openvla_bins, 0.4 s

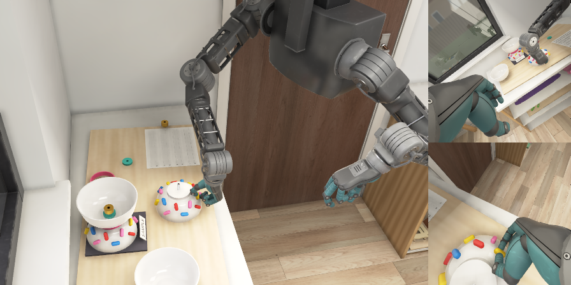R -61 186 1552, -73 48 49, 68 42 60, 1, tips 18 34 106, 19 56 108, 7 43 68, -10 41 61. L 335 150 1221, -5 77 63, 98 -10 19, 40, tips 15 -19 125, 23 -74 125, 6 -74 125, -10 -40 66. Base. Camera 1183, 4 -78 -63

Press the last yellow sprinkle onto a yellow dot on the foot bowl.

128 128 128 128 128 128 1 128 128 128 128 128 128 128 128 128 128 128 128 128 128 128 128 128 128 106 128 128 128 128 128 128 128 128 128 128 128 128 128 128 128
